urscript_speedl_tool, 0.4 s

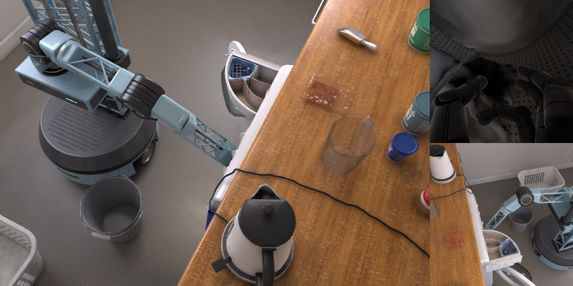R 275 1461 536, 65 52 -55, -40 -39 -83, 60, tips 0 -43 176, 30 41 178, 0 41 178, -30 -25 119. Camera 1884, 0 86 51, 100 -1 0

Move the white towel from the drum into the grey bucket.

speedl(in_tool([-0.019, -0.011, 0.013, 0.03, -0.08, -0.01]), a=5)
rq_move(154)
set_thumb([0.000, 0.000, 0.000])
set_index([0.000, 0.000, 0.000])
set_middle([0.000, 0.000, 0.000])
set_ring([0.000, 0.000, 0.000])
